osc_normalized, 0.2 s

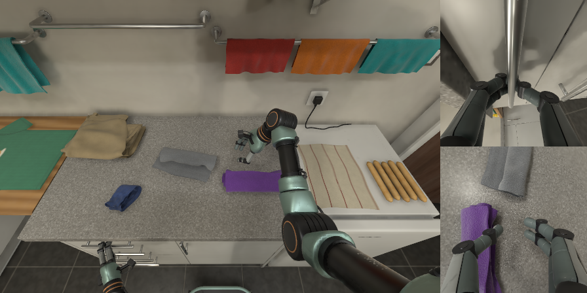R 607 -78 249, 16 45 -88, 98 0 18, 34, tips 0 -26 145, 12 25 147, -12 26 147. L 327 441 32, 86 49 -12, -14 1 -99, 0, tips 0 3 143, 12 0 143, -12 -10 145. Base. Head 0 50. Camera 132 2 868, 64 0 -77, 0 -100 0

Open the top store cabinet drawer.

[0.000, 0.000, 0.000, 0.000, 0.000, 0.000, 0.46, 0.000, 0.000, 0.000, 0.000, 0.000, 0.000, 0.000, 0.000, 0.000, -0.009, 0.001, 0.002, 0.000, 0.000, 0.000, 1.00, 0.000, 0.000, 0.000, 0.000, 0.011, -0.003, 0.000, 0.000, 0.000, 0.000, 0.000, 0.000, 0.000, 0.000]
